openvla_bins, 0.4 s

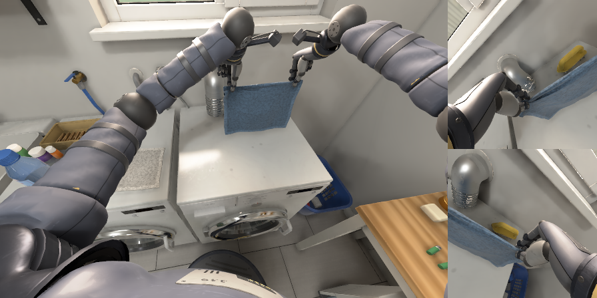R 264 -256 587, 0 62 78, -14 -78 61, 0, tips 15 34 125, 24 48 125, 6 48 126, -10 43 56, -22 42 51. L 31 -231 567, -1 63 78, 13 77 -62, 1, tips 14 -34 125, 24 -49 125, 6 -51 126, -10 -43 56, -22 -42 51. Base. Head 12 50. Camera 535, 0 -64 -77

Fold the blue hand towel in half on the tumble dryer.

130 167 145 128 128 128 0 128 128 128 128 128 128 128 128 128 128 128 128 128 128 128 130 166 145 128 128 128 0 128 128 128 128 128 128 128 128 128 128 128 128 128 128 128 128 128 128 128 128
